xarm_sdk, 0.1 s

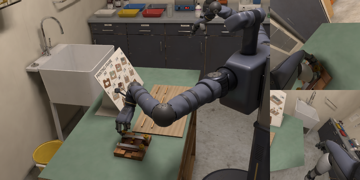R 538 -246 293, 0 0 -100, 100 0 0, 96, tips 15 -12 123, 21 106 124, 4 106 125, -13 107 122, -28 104 102. L 362 563 67, 0 0 -100, 24 -97 0, 17, tips 15 -28 124, 24 -60 125, 6 -61 125, -10 -43 56, -22 -42 51. Base. Camera -607 1228 966, 68 -54 -50, -65 -75 -8
right.set_servo_cartesian([537.5, -246.5, 293.0, -180.0, 0.0, 90.0])
right.set_gripper_position(850)
right.move_thumb(14.9, -12.0, 123.1)
right.move_index(21.1, 105.6, 124.2)
right.move_middle(3.9, 106.3, 125.3)
right.move_ring(-12.5, 106.7, 121.6)
right.move_little(-28.1, 104.4, 102.2)
left.set_servo_cartesian([362.1, 562.9, 67.3, 179.9, -0.2, 14.0])
left.set_gripper_position(154)
left.move_thumb(14.8, -28.3, 124.2)
left.move_index(23.9, -60.5, 125.4)
left.move_middle(5.6, -60.8, 124.8)
left.move_ring(-10.4, -42.8, 55.8)
left.move_little(-22.0, -41.8, 50.9)
base.move(0.0, 0.0, 0.0)

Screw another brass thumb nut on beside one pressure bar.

right.set_servo_cartesian([537.5, -246.6, 293.0, -180.0, 0.0, 90.0])
left.set_servo_cartesian([362.3, 563.0, 62.1, 179.9, -0.2, 14.0])
left.set_gripper_position(22)
left.move_thumb(16.9, -41.6, 120.9)
left.move_index(22.5, -52.9, 123.6)
left.move_middle(5.5, -55.3, 122.7)
left.move_ring(-10.7, -43.1, 55.6)
left.move_little(-21.6, -41.8, 50.9)
